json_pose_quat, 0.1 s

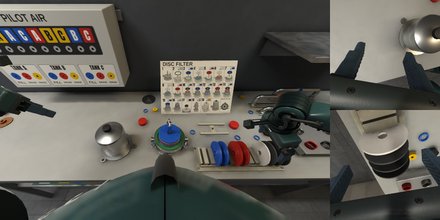R 328 -398 141, 0 -35 -94, 100 0 0, 108. L 379 398 271, 38 -18 -91, -42 -91 0, 61. Base. Head 0 47. Camera 109 0 560, 68 0 -73, 0 -100 0
{"right": {"position": [0.328, -0.398, 0.141], "rotation": [0.127, 0.697, 0.695, -0.125], "gripper": 0.108}, "left": {"position": [0.379, 0.398, 0.271], "rotation": [0.045, 0.954, -0.212, 0.209], "gripper": 0.061}, "base": [0.000, 0.000, 0.000], "head": [-0.001, 0.818]}

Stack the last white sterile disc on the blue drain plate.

{"right": {"position": [0.328, -0.398, 0.113], "rotation": [0.126, 0.697, 0.695, -0.125]}}
